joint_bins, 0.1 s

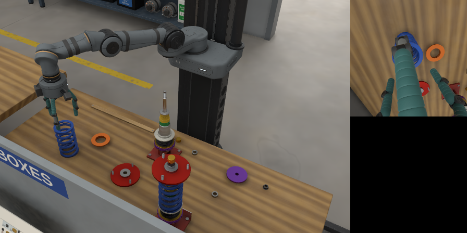R joints 14 13 73 22 -32 102 1, 676 -276 195, 1 0 -100, -87 -50 -1, 103. Torso joints 766. Base. Camera 1411 663 1159, -67 -37 -65, -50 87 2

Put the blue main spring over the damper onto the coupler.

122 136 132 130 131 120 130 206 128 128 128 128
